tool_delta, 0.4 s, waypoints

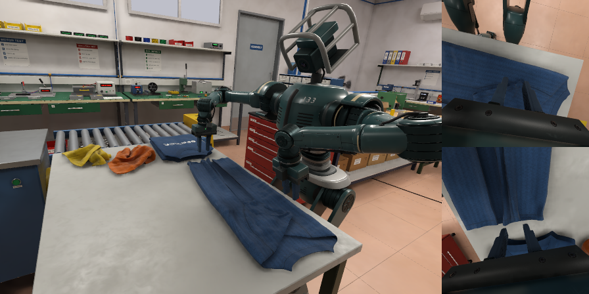R -59 392 1091, 0 100 1, -86 1 -51, 33. L 254 388 701, 23 96 14, 50 1 -87, 31. Base. Camera 1274, 2 33 94, 100 -6 0

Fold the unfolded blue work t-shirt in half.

R500500500 L500500500 B489469500
